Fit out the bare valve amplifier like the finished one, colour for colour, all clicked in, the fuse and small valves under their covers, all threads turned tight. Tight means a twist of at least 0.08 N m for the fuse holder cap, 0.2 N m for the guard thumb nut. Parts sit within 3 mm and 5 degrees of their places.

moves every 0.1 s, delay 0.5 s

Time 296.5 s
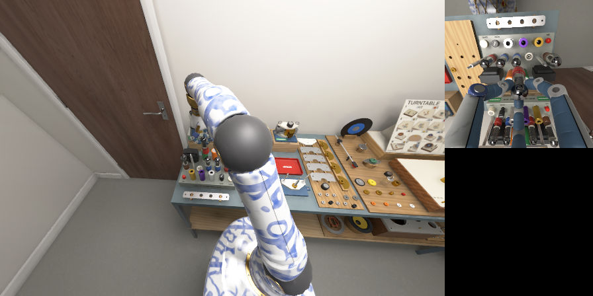C548 R476619363500600500418500557022t500482645i516510647m483510646e508546290 E503548

R501514499t500525485m534486475
R500506500t500523486i464479471m535490476
R500501500m535493477
hold
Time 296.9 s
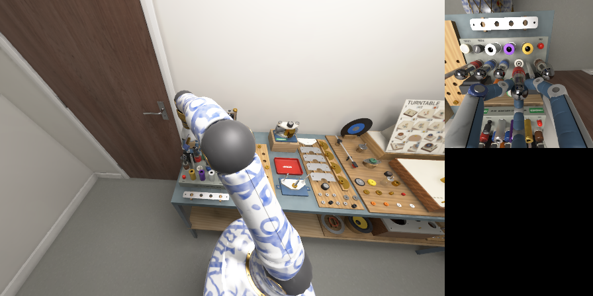C548 R467636361500600500417500556022t500482645i517510647m483509646e502550292 E503548

hold
Rt500522487i463478470m535493477
R500501500
R500506498
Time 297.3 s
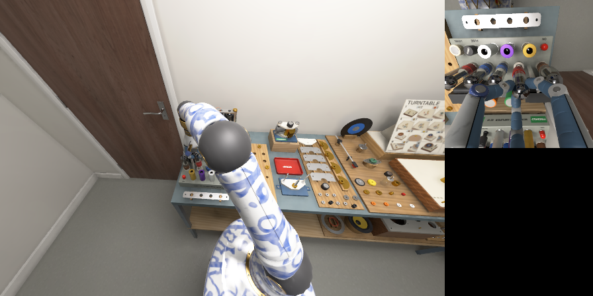C548 R467642361500600500417500556020t500484645i518510647m483504645e502551293 E503548

R499510497
R499509498t500520488i460481469
R500506501e495504501
R501505502t501519489i457483469m531489479
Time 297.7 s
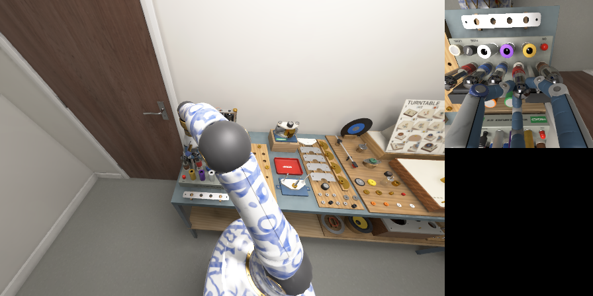C548 R467641361500600500417500556020t500485644i520510647m484506645e502551293 E503548

R500505502
R501505501
R501504500t501518490i456484468m530488479
R501504500
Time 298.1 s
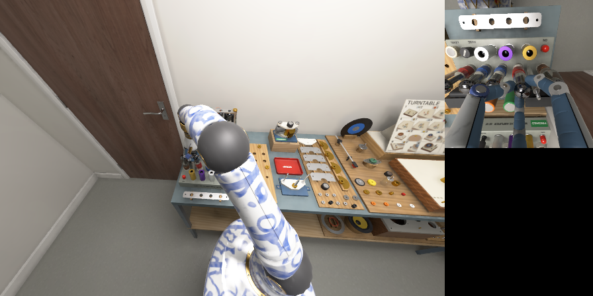C548 R467645361500600500417500556020t500486644i523507647m487509644e501551293 E503548

Rt501518490
Rt501517490i456485467
Rt501517491
Rt502517491i455485467
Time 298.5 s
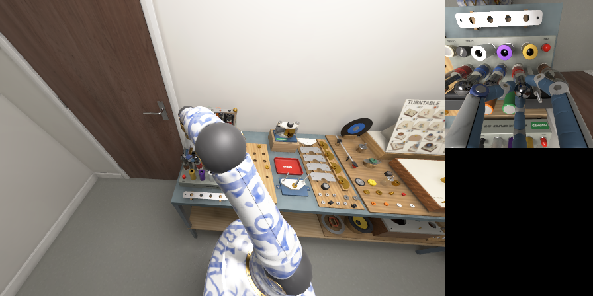C548 R467646361500600500417500556020t500486644i523507647m487510644e500552294 E503548

R500499500t502516491
R500495499t502516491
R500494499t502516491i455485466
R501495499t502516491
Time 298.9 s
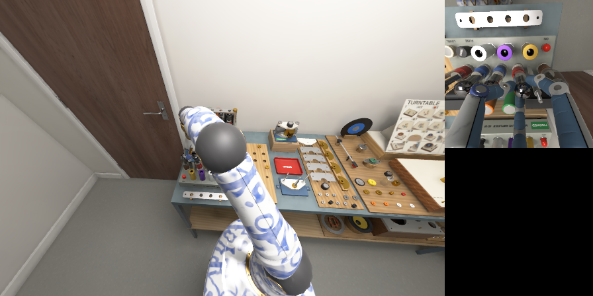C548 R467647361500600500417499556020t500486644i523508647m487510644e500552294 E503548

Rt502515492i455485466
R500499500t502515492
R500499500t502515492
Rt502515492
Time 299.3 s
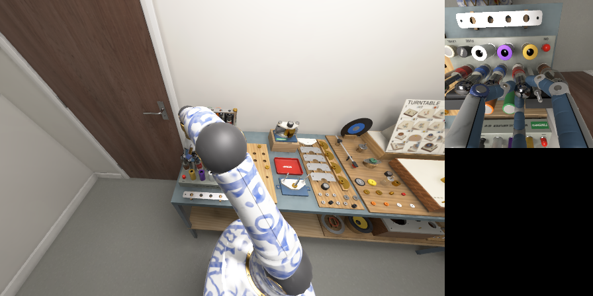C548 R467645361500600500417500556020t500486644i522509647m486509644e501552293 E503548

Rt502515492m533491479
Rt502514493m533492479
Rt502514493i458482466m534493479
R499500499t502514493m535494479
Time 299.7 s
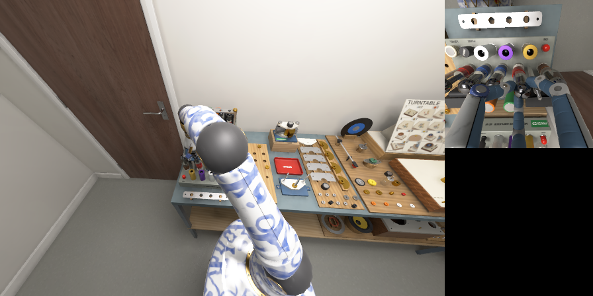C548 R467645361500600500417500556020t500486644i521511647m485508645e501552293 E503548

R498501499t502514493
R499503500t502514493i459481466m535495479
R500504501t502513493
R501504502t502513493m536496478
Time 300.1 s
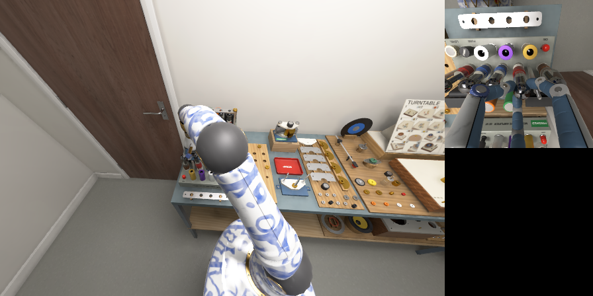C548 R467645361500600500417500556020t500486644i519512647m483506645e501552293 E503548

R501505501t502513493
R500505501t502513493
R500507500t502513493i459480466m536497478
Rt502512493
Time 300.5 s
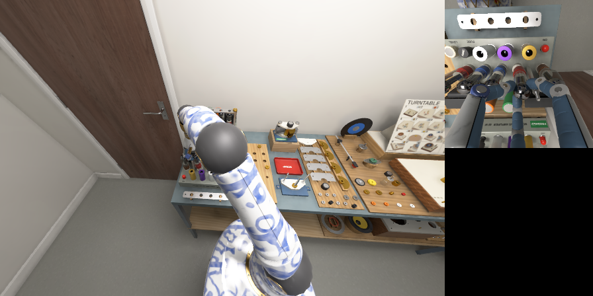C548 R467645361500600500417500556021t500486645i519512647m483506645e500552293 E503548

Rt502512494m536497479
Rt502512494
Rt502512494
R500505500t502512494
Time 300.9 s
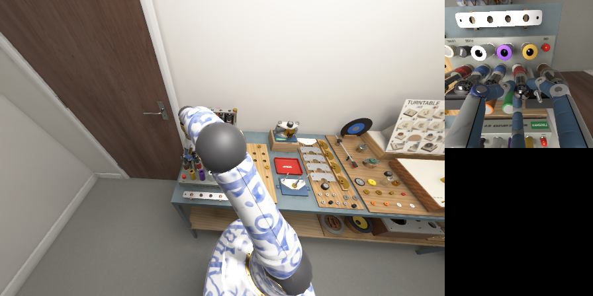C548 R467646362500600501417499556020t500486644i519512646m483506645e500553294 E503548

R500500500t502512494
R500495499t502512494
R499493499t502512494
R500494499t502513494
Rt502513494
R500499500t502513494m535497479
Rt502513494
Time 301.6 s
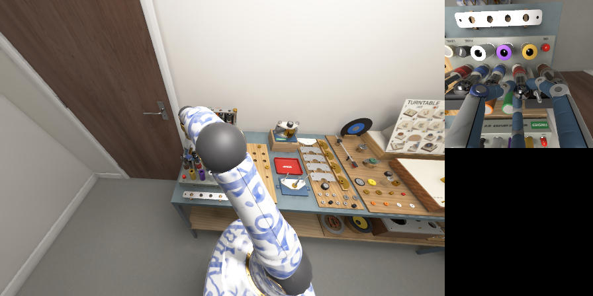C548 R467646362500600500417500556021t500485644i519512646m483506645e500552294 E503548

Rt502513494
Rt502513493
Rt502513493
Rt502513493
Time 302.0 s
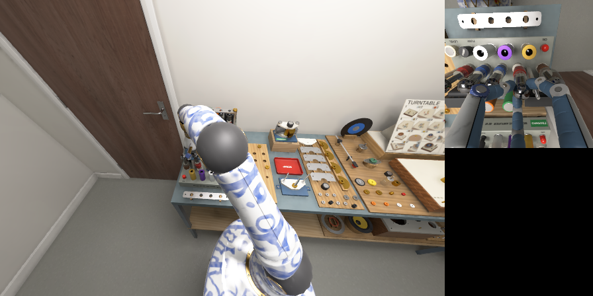C548 R467644361500600500417500556021t500485645i519512646m483506645e501552293 E503548

R502501499t502513493
R503501498t502513493
R503502499t502513493
R502504501t502513493
R501505502t502513493
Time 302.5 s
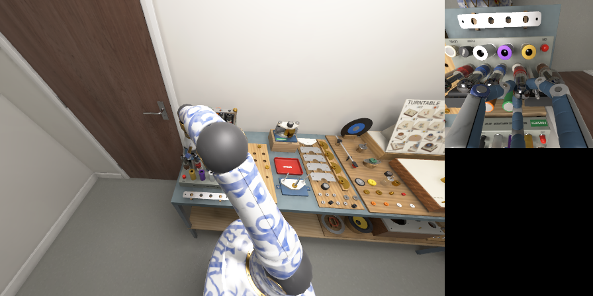C548 R467644361500600500417500556021t500485645i519512646m483507645e501552293 E503548

R500505501t502513493
R500505500t502513493i459480465
R500505500t502513493
Rt502513493
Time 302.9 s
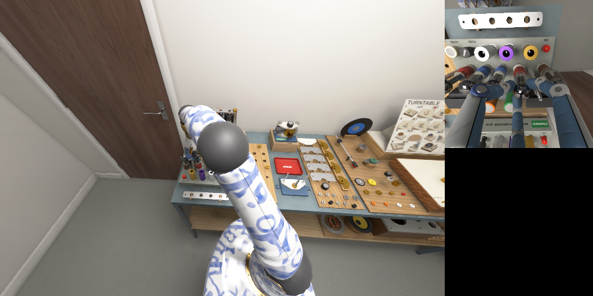C548 R468645361500600500417500556021t500485645i519512646m483507645e501551293 E503548

Rt502513493
Rt502513493
Rt502513493
R500501500t502513493
